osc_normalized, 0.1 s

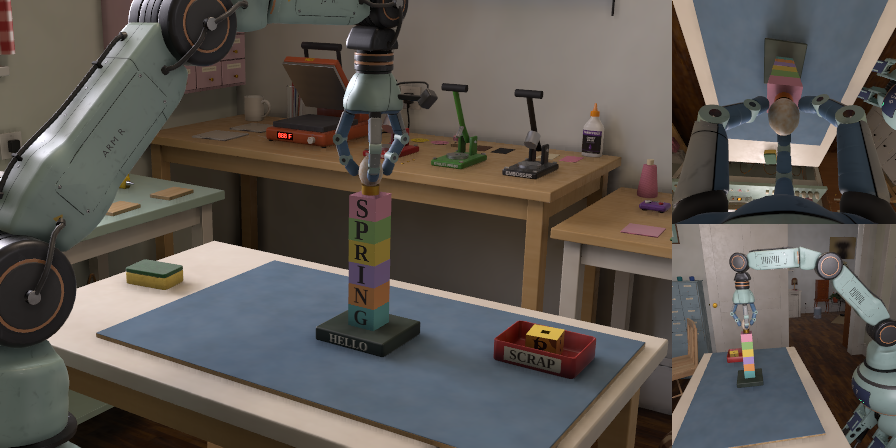R 561 -138 290, 0 1 -100, -89 45 1, 39, tips 0 -28 146, 24 14 146, -24 14 146. Base. Camera -663 -801 586, 83 49 -27, 51 -86 1

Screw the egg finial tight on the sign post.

[0.000, 0.000, 0.000, 0.000, 0.000, 0.000, 0.56, 0.000, -0.006, 0.009, 0.016, 0.009, 0.013, -0.031, 0.017, 0.014, 0.000, 0.000, 0.000]
